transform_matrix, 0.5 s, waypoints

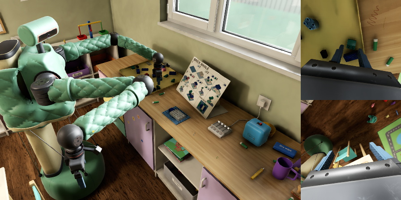R 259 -764 958, 0 0 -100, 0 -100 0, 110. L 825 124 787, 0 0 -100, -13 -99 0, 43. Camera 419 -1374 1712, 18 79 -58, 97 -24 -3
right matrix: 1.000 0.000 -0.002 0.259 0.000 -1.000 0.002 -0.764 -0.002 -0.002 -1.000 0.958; gripper: 0.110
left matrix: 0.991 -0.130 0.003 0.825 -0.130 -0.991 0.003 0.124 0.003 -0.003 -1.000 0.787; gripper: 0.043

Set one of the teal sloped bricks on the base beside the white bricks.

right matrix: 1.000 0.000 -0.003 0.259 0.000 -1.000 0.002 -0.764 -0.003 -0.002 -1.000 0.958
left matrix: 0.993 -0.122 0.002 0.825 -0.122 -0.992 0.004 0.122 0.002 -0.004 -1.000 0.745
